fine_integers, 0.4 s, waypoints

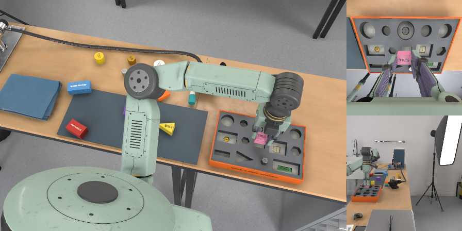R 531 -303 108, -1 1 -100, -1 -100 -1, 33. Camera 88 -147 1000, 45 12 -89, 22 -98 -2
53060,-30340,10830,-31340,116,121,3303

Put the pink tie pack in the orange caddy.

53353,-31033,9670,-31408,141,48,2334
